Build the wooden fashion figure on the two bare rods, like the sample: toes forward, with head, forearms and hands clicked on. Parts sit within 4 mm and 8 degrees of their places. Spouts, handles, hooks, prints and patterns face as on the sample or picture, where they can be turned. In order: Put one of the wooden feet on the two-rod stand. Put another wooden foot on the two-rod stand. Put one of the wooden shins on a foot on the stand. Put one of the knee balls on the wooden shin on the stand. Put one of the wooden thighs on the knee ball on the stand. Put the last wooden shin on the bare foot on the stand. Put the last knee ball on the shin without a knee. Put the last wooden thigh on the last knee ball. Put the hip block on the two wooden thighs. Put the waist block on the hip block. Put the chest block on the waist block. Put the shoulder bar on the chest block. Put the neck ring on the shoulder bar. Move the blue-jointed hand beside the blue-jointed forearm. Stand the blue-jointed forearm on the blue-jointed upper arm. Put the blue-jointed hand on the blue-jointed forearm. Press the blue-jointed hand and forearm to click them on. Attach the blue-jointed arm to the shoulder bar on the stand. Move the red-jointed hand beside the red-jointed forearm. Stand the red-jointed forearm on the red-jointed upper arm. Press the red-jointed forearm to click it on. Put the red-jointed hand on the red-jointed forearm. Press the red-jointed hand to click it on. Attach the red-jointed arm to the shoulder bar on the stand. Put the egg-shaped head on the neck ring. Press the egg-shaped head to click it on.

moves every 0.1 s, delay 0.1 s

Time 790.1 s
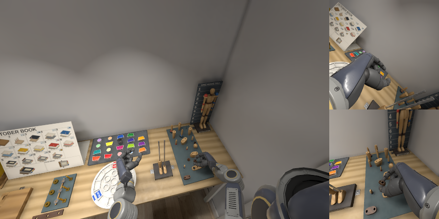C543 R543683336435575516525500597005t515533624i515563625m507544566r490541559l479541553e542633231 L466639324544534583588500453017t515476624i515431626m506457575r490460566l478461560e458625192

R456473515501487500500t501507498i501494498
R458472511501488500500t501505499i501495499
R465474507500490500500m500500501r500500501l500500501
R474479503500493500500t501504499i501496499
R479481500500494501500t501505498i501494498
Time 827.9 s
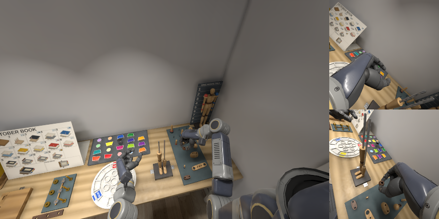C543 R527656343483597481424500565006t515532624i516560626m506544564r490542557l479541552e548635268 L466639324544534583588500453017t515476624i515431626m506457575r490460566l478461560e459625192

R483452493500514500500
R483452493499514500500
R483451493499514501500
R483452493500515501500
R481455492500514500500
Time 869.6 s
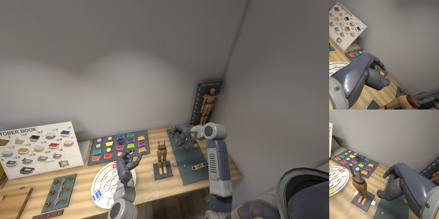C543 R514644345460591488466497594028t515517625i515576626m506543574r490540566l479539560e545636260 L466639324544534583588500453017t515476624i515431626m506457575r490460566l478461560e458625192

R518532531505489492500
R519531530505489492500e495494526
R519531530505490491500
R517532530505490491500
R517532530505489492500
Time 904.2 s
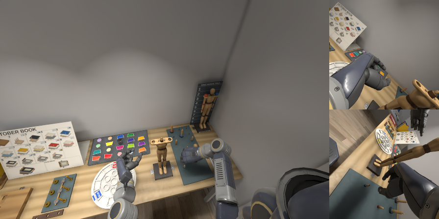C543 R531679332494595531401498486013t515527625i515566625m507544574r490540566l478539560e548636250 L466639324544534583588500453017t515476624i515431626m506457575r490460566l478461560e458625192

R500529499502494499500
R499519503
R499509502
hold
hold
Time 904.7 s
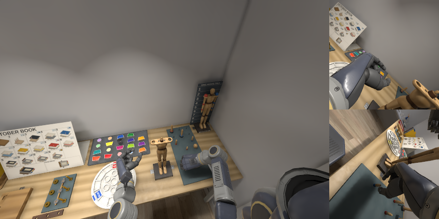C543 R532692331492594533403500476013t515527625i515566625m507544574r490540566l478539560e548636250 L466639324544534583588500453017t515476624i515431626m506457575r490460566l478461560e458625192

hold
R500499499
hold
hold
R499504501t500501500i500499500
R498509503
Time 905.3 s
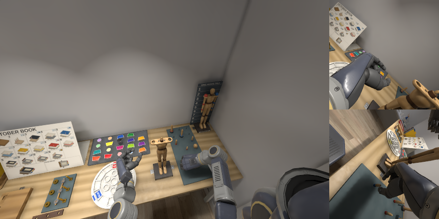C543 R532692331492594533403500476013t515527625i515566625m507544574r490540566l478539560e548636250 L466639324544534583588500453017t515476624i515431626m506457575r490460566l478461560e458625192

R497513505
R498516506
R499514504
R499509502
R499503501
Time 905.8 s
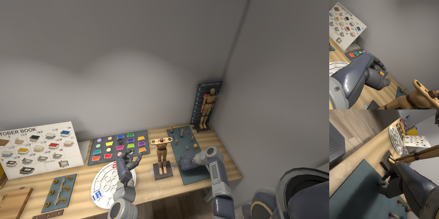C543 R531700334492594533403500476012t515528625i515566625m507544574r490540566l478539560e548636254 L466639324544534583588500453017t515476624i515431626m506457575r490460566l478461560e458625192

hold
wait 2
Rt500505500i500496500
Rt500506500i500495500
Rt500506500i500495500
Rt500506500i501495500
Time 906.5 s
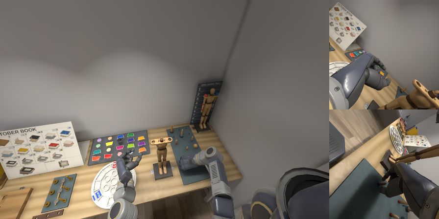C543 R531700334492594533403500476007t515532625i515563625m507544574r490540566l478539560e548636254 L466639324544534583588500453017t515476624i515431626m506457575r490460566l478461560e458625192

Rt500506500i501495500
Rt500506500i501495500
Rt500502499i500499499
Rt501506498i501494498r500500499l501500499
Rt501511496i501489496m500500497r500500497l501500497
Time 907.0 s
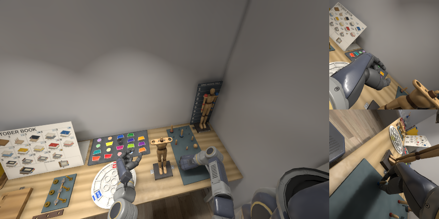C543 R531700334492594533403500476000t515537625i516558626m507544574r490540566l478539560e548636254 L466639324544534583588500453017t515476624i515431626m506457575r490460566l478461560e458625192

R500500499t501514495i502487495
R500498499t501513495m500500497r500500497l501500497
R500492499t501513495m500500497r500500497l501500497
R500483499m500500497
R500472499m500500497r500500497l500500498
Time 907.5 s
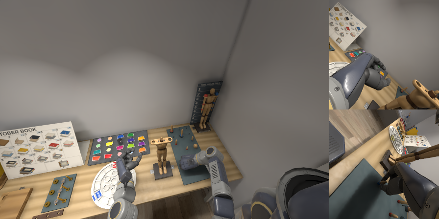C543 R531699334492594533403500476000t515538624i516557625m507544570r491540562l480539556e548636254 L466639324544534583588500453017t515476624i515431626m506457575r490460566l478461560e458625192

R501464501m500500497r499500497l500500498
R505466514500503500500
R511473528500508500500m500500497r500501498l500501498
R515482539500510500500
R517489545500511500500m500500497r500501498
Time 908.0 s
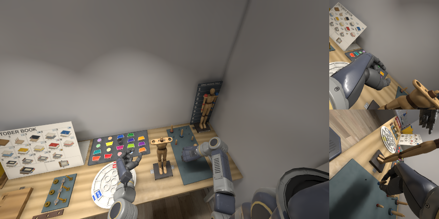C543 R533683341494594534402500482000t515538624i516557625m507544566r490540559l479539553e548636258 L466639324544534583588500453017t515476624i515431626m506457575r490460566l478461560e459625192

R519492547500512500500
R519492546501512500500t502513496m500501498r499501499l500501499
R518492545501512500500
R517493543501511500500
R516498540500508499500r500502499l500501499
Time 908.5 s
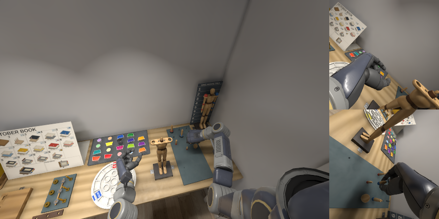C543 R543678366501594534400500504000t515538624i516557625m507545563r490541557l479541551e551632278 L466639324544534583588500453017t515476624i515431626m506457575r490460566l478461560e458624191

R514502535500506499500
R510504526
R506504516501501500500
R503502507
hold
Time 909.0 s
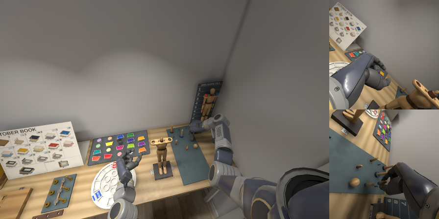C543 R550680383504594534401500513000t515538624i516557625m507545563r490543556l478542551e554624293 L466639324544534583588500453017t515476624i515431626m506457575r490460566l478461560e458624191

hold
hold
hold
R499506498503501498500
R498512497505501497500
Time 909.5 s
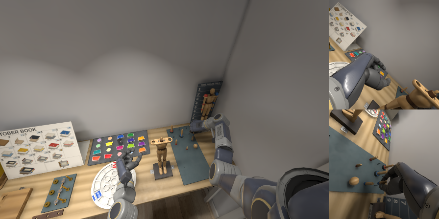C543 R550680384504594534401500513000t515538624i516557625m507545563r490543556l478542551e554624294 L466639324544534583588500453017t515476624i515431626m506457575r490460566l478461560e459624191

R498511497504500498500
R499507498
R500506499
R500506499
R500506499
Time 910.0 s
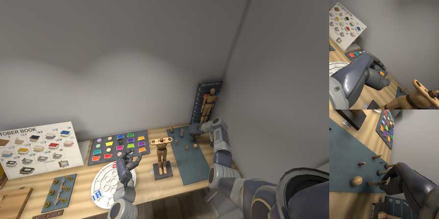C543 R550685383507592539401502514000t515538624i516557625m507545563r490543556l478542551e553626291 L466639324544534583588500453017t515476624i515431626m506457575r490460566l478461560e459624192

R500505499
R500502499
hold
hold
Rt501507498i501494498
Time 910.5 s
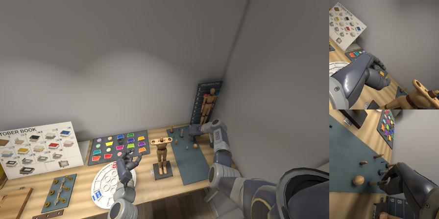C543 R550687383507592539401502514000t515538624i516557625m507545563r490543556l478542551e554626291 L466639324544534583588500453017t515476624i515431626m506457575r490460566l478461560e459624192

Rt501500500i500499500
Rt500498500i500501500
Rt500497500i500503500
Rt499491500i499508500m500500502r500499502l500499501
Rt500490500i499508500m500497504r500497503l501498505
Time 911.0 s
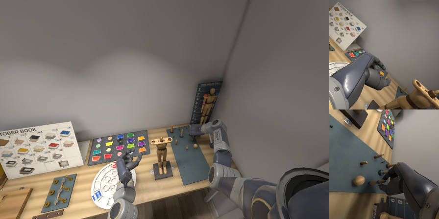C543 R550688383507592539401502514000t515537624i516558625m507545563r490543556l478542551e554626291 L466639324544534583588500453017t515476624i515431626m506457575r490460566l478461560e458624191

Rt500492500m500500505r500498506l500499504
Rm500498505r500499504l501498504
R499499499m499500506l500499504
Rm499500505r500501504l501499504
R499499499499502500500m499501505l500501503
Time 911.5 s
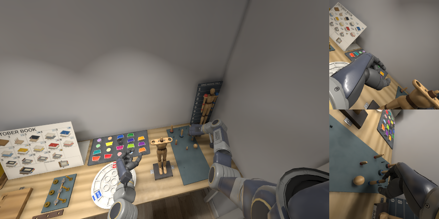C543 R550688383507592539401502514013t515527624i515566625m507543569r490540561l479539556e554626291 L466639324544534583588500453017t515476624i515431626m506457575r490460566l478461560e458624191

R500499499498504502500m500500502r500500502l501500502
R500499500497508504500m500500502r500500502l500500501
R500499500496512505500r500499501
R500499500495514506500
R500499500494515507500
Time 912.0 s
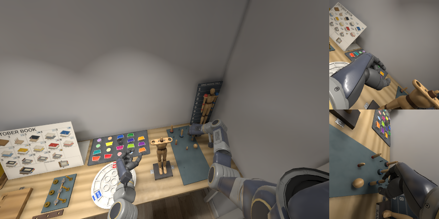C543 R550688383507594533403498525013t515527624i515567625m506543574r490541565l478539559e553626291 L466639324544534583588500453017t515476624i515431626m506457575r490460566l478461560e458624191

R500499500494516507500
R500500500494516507500
R500500500494515507500
R500499500494515508500
R501499500494516507500
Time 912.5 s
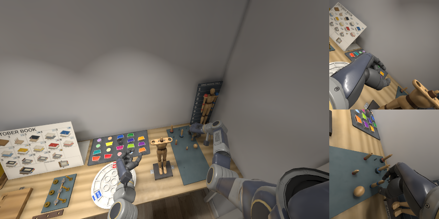C543 R550688384502598521415491553013t515527624i515567625m506543574r490540566l478539560e552626290 L466639324544534583588500453017t515476624i515431626m506457575r490460566l478461560e458624191

R501499500494516507500
R501499500494515507500
R501499500494515507500
R500500500494516507500
R500500499495516507500
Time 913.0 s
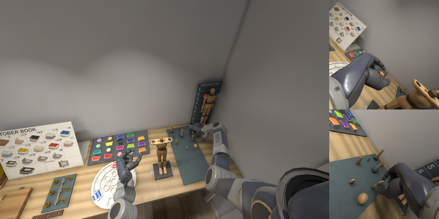C543 R551688384492599510436488576013t515527624i515567625m506543574r490540566l478539560e550627289 L466639324544534583588500453017t515476624i515431626m506457575r490460566l478461560e458624191

R501500499495515507500
R501500500494515507500
R501499500494515507500
R501499500494515507500
R501502500494516507500
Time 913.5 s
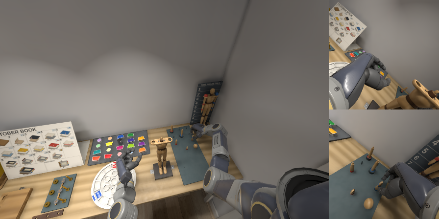C543 R551688384481598502463490592013t515527624i515567625m506543574r490540566l478539560e549628288 L466639324544534583588500453017t515476624i515431626m506457575r490460566l478461560e458624191

R501506500494516507500
R501512499495513506500
R501519500496511505500
R501520500496509504500
R501515500497506503500
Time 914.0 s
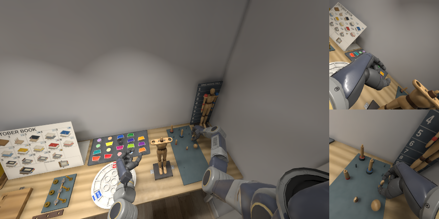C543 R551694384469595499490498599013t515527624i515567625m506543574r490540566l478539560e548627288 L466639324544534583588500453017t515476624i515431626m506457575r490460566l478461560e459624192

R501509499499504501500
R500503499
hold
hold
Rt500505500i500497500
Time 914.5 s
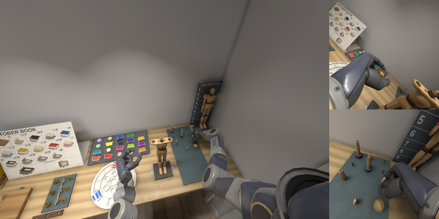C543 R551699384466594499496500600013t515527624i515567625m506543574r490540566l478539560e548627290 L466639324544534583588500453017t515476624i515431626m506457575r490460566l478461560e459624191

hold
Rt500505500i500497500
Rt500505500i500496500
Rt500504500
Rt500505500i500496500
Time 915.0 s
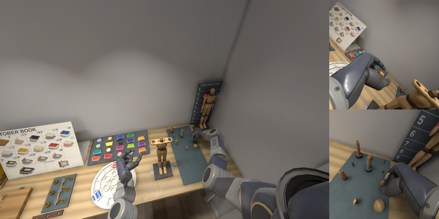C543 R551699384466594499496500600005t515533625i515563625m506543574r490540566l478539560e548627290 L466639324544534583588500453017t515476624i515431626m506457575r490460566l478461560e458624191

Rt500505500i501496500
Rt500501500i500499500
Rt500506498i501495498m500500499l501500499
Rt501511496i501490497m500500497r500500497l501500497
Rt501513495i502488496
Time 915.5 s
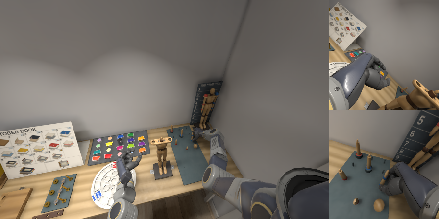C543 R551699384466594498496500600002t515535625i516560625m506543574r490540565l479539559e548627290 L466639324544534583588500453017t515476624i515431626m506457575r490460566l478461560e458624191

Rm500500497r500500497
R500496499t501513496i502488496m500500497r500500497l501501497
R500489499m500500497
R499480499m500500497r500500497
R499470499m500500497r500500497l500500498
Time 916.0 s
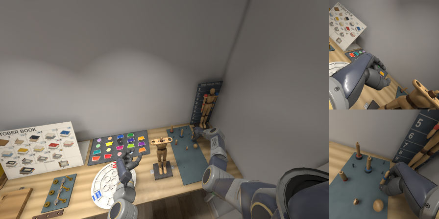C543 R551696384466594499496500600000t515536624i516560625m506544569r490540561l479540555e548627289 L466639324544534583588500453017t515476624i515431626m506457575r490460566l478461560e458624191

R496464500
R491461503m500500497r500501497l500500498
R484463508
R476467513m500500497l500501499e489494510
R470475516
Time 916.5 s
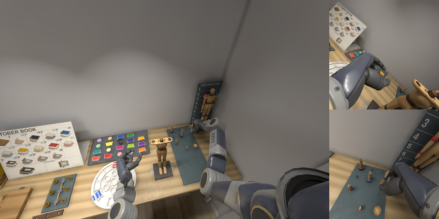C543 R546677387466594499496500600001t515536624i516560625m506544565r491541557l479540552e545628287 L466639324544534583588500453017t515476624i515431626m506457575r490460566l478461560e458624192

R469483516m500501498r499501499l500501499
R474493513
R482499509
R490502504r500502499l500501500
hold
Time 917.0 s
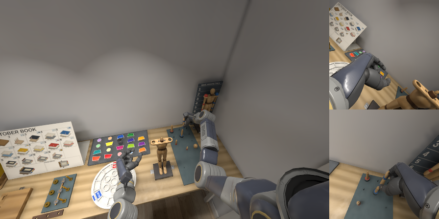C543 R533671394466594498496500600001t515536624i516560625m506545563r490542556l478541551e541624293 L466639324544534583588500453017t515476624i515431626m506457575r490460566l478461560e459624191

R499499499
hold
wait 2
R500501499498500501500
R500503499495500502500
R501505500492500503500
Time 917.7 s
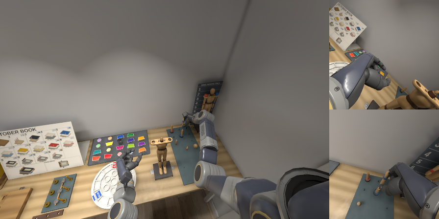C543 R533672395466594497496501600001t515536624i516560625m506545563r490543555l478542551e541624293 L466639324544534583588500453017t515476624i515431626m506457575r490460566l478461560e459624191

R502506500491500504500
R501505499492500504500
R500503499495500502500
R500501499497500501500
hold
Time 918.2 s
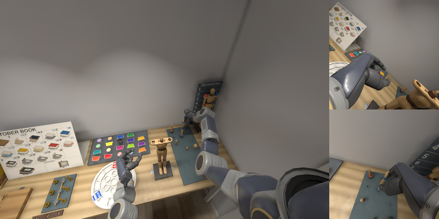C543 R533675394460590485496515599001t515536624i516560625m506545563r490543555l478542551e543619300 L466639324544534583588500453017t515476624i515431626m506457575r490460566l478461560e458624191

hold
hold
hold
R500502499
R500505498500501500500
R500505498
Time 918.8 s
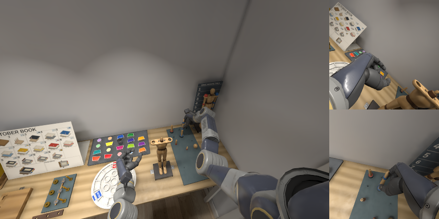C543 R533676394460590484496516599001t515536624i516560625m506545563r490543555l478542551e543618301 L466639324544534583588500453017t515476624i515431626m506457575r490460566l478461560e459624191

R499505498
R499504499
R500504499
R500504499
R500504499
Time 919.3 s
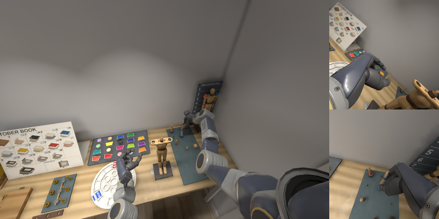C543 R533679394460590484496516599001t515536624i516560625m506545563r490543555l478542551e543619301 L466639324544534583588500453017t515476624i515431626m506457575r490460566l478461560e459624191

hold
hold
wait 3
R499499498
hold
Rt503513496
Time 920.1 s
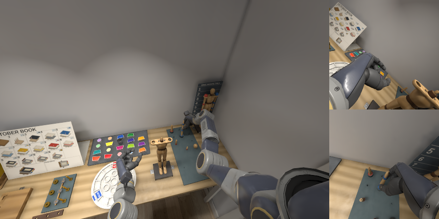C543 R533680394460590484496516599001t515536624i516560625m506545563r490543555l478542551e543618301 L466639324544534583588500453017t515476624i515431626m506457575r490460566l478461560e459624191

hold
hold
Rt501507498i501494498
Rt499500500i500499500
Rt499498500i500502500
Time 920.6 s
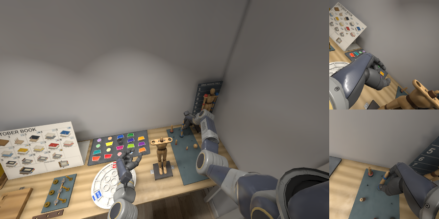C543 R533680394460590484496516599001t517536625i516560625m506545563r490543555l478542551e543619301 L466639324544534583588500453017t515476624i515431626m506457575r490460566l478461560e459624191

Rt499497500i500503500
Rt500497500i500504500
Rt500492500i500506500m500500502r500499502l500499501
Ri499504500m500500504r500496504l500500503
Rt499495500m500500506r500499505l500499504
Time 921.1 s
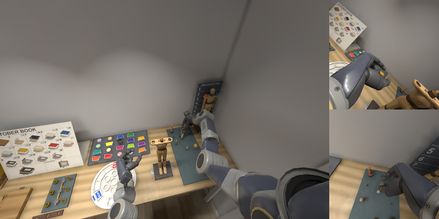C543 R533680394459590484496516599009t516531625i516565625m506545563r490543556l478542551e543619301 L466639324544534583588500453017t515476624i515431626m506457575r490460566l478461560e459624191

Rm500500506r500499503l501497504
Rm500501504r500500506l501498505
R500495499m500498504
R499486499m500499504r500500504
R499475499r500500502l500500502
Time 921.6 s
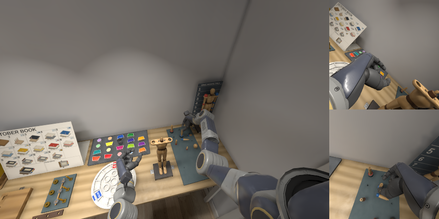C543 R533679394459590484496516599015t515526625i515567625m507545571r490540564l479539558e543619301 L466639324544534583588500453017t515476624i515431626m506457575r490460566l478461560e459624191

R499465499
R499458500500500499500
R498455501501500499500
R497462503505500497500
R495477506510499494500
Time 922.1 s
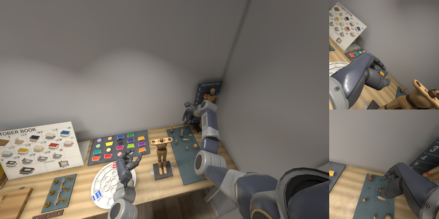C543 R533660395460591485497515599014t515526625i515567625m507544574r490540566l478539560e541619301 L466639324544534583588500453017t515476624i515431626m506457575r490460566l478461560e459624191

R493490508514499493500
R492496508516500492500
R492498508516500491500
R493499508516499491500
R492499509516499492500
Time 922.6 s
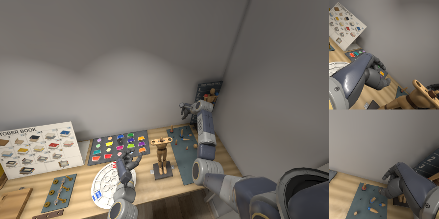C543 R530654400474596508497491600014t515526625i515567625m507544574r490540566l478539560e539623294 L466639324544534583588500453017t515476624i515431626m506457575r490460566l478461560e459624191

R493499508516500492500
R493500508516500492500
R493500508517500492500
R493509507515500492500
R495524505511500494500
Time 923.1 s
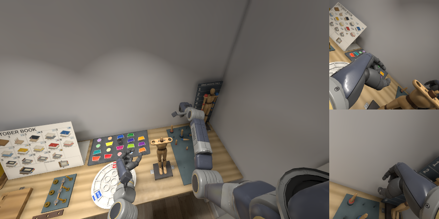C543 R526654407488592537492462592014t515526625i515567625m507544574r490540566l478539560e538627287 L466639324544534583588500453017t515476624i515431626m506457575r490460566l478461560e459624191

R496536503507500496500
R499542501
R500542500
R500538499
R500530499
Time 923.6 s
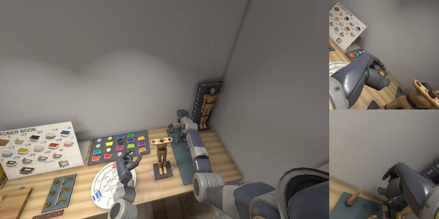C543 R525673409495588547489453588014t515526625i515567625m507544574r490540566l478539560e539628286 L466639324544534583588500453017t515476624i515431626m506457575r490460566l478461560e459624191

R500521499
R500514498
R500511498
R500510498
R500509498
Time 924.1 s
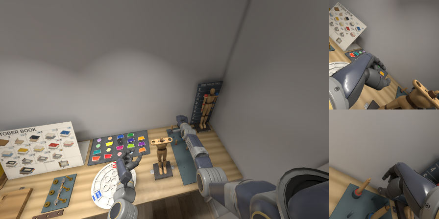C543 R525685409495588547489453587014t515526625i515567625m507544574r490540566l478539560e543626290 L466639324544534583588500453017t515476624i515431626m506457575r490460566l478461560e459624191

R500506498
hold
R500500499
R500499499
hold
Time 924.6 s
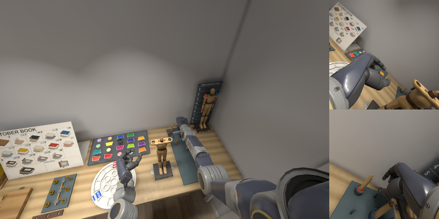C543 R525688408495588547489453587014t515526625i515567625m507544574r490540566l478539560e544626291 L466639324544534583588500453017t515476624i515431626m506457575r490460566l478461560e459624191

R499495499
R499489500
R499483500
R500477499
R499470499
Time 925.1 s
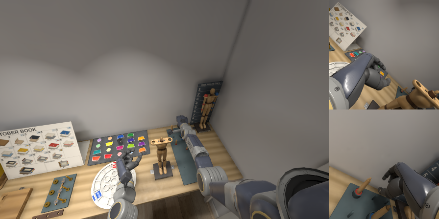C543 R525684409494588547490453587014t515526625i515567625m507544574r490540566l478539560e542626289 L466639324544534583588500453017t515476624i515431626m506457575r490460566l478461560e459624191

R500462500
R501459499e489502493
R501459499e491501495
R500466499e494500498
R500475499e496499500
